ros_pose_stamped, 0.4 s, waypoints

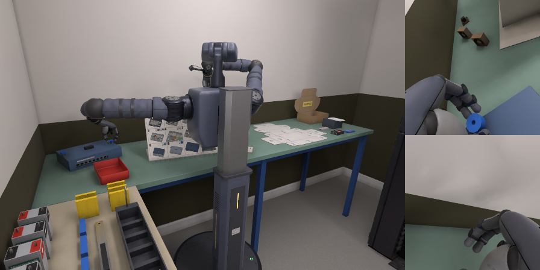R 464 -144 329, 0 0 -100, 86 -50 0, 30, tips 15 24 124, 24 69 125, 6 69 125, -10 40 66, -21 39 60. L 488 479 82, -1 0 -100, -36 93 1, 26, tips 22 -27 124, 24 -68 125, 5 -67 125, -9 -40 59, -22 -40 54. Base. Camera -947 565 547, 86 -42 -31, -44 -90 1
right_pose: {position: {x: 0.4637, y: -0.1435, z: 0.3294}, orientation: {x: 0.867, y: 0.499, z: 0.000, w: 0.000}}
right_gripper: {position: 0.0297}
right_thumb: {thumb_x: 0.0147, thumb_y: 0.0244, thumb_z: 0.1244}
right_index: {index_x: 0.0239, index_y: 0.0691, index_z: 0.1253}
right_middle: {middle_x: 0.0064, middle_y: 0.0690, middle_z: 0.1251}
right_ring: {ring_x: -0.0097, ring_y: 0.0402, ring_z: 0.0660}
right_little: {little_x: -0.0214, little_y: 0.0392, little_z: 0.0597}
left_pose: {position: {x: 0.4877, y: 0.4795, z: 0.0820}, orientation: {x: 0.184, y: -0.983, z: -0.003, w: 0.003}}
left_gripper: {position: 0.0257}
left_thumb: {thumb_x: 0.0216, thumb_y: -0.0270, thumb_z: 0.1242}
left_index: {index_x: 0.0236, index_y: -0.0679, index_z: 0.1254}
left_middle: {middle_x: 0.0052, middle_y: -0.0674, middle_z: 0.1246}
left_ring: {ring_x: -0.0095, ring_y: -0.0398, ring_z: 0.0590}
left_little: {little_x: -0.0217, little_y: -0.0403, little_z: 0.0538}
base: {forward: 0.0000, left: 0.0000, turn_left: 0.000}

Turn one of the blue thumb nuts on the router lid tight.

right_pose: {position: {x: 0.4643, y: -0.1440, z: 0.3293}, orientation: {x: 0.867, y: 0.499, z: 0.001, w: 0.000}}
right_thumb: {thumb_x: 0.0139, thumb_y: 0.0247, thumb_z: 0.1245}
right_ring: {ring_x: -0.0098, ring_y: 0.0404, ring_z: 0.0654}
right_little: {little_x: -0.0212, little_y: 0.0391, little_z: 0.0598}
left_pose: {position: {x: 0.4883, y: 0.4787, z: 0.0824}, orientation: {x: 0.237, y: -0.971, z: 0.002, w: 0.001}}
left_gripper: {position: 0.0276}
left_thumb: {thumb_x: 0.0166, thumb_y: -0.0254, thumb_z: 0.1242}
left_index: {index_x: 0.0235, index_y: -0.0685, index_z: 0.1254}
left_middle: {middle_x: 0.0059, middle_y: -0.0684, middle_z: 0.1256}
left_ring: {ring_x: -0.0095, ring_y: -0.0404, ring_z: 0.0638}
left_little: {little_x: -0.0210, little_y: -0.0398, little_z: 0.0579}
